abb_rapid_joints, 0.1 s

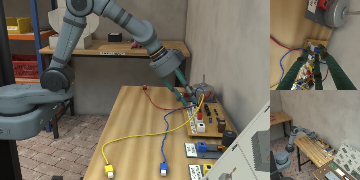R joints -16 11 14 111 -14 22 36, 703 67 49, 60 0 -80, 41 86 30, 37. Torso joints 594. Base. Camera 567 -848 406, -7 94 -34, 100 8 1
MoveAbsJ [-15.5,11.1,14.1,110.6,-13.7,21.7,36.4], vmax, fine, tool0;
g_MoveTo 36.7;
Set_torso [593.9];
Set_base [0.0,0.0,0.0];

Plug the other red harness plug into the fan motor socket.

g_MoveTo 39.2;
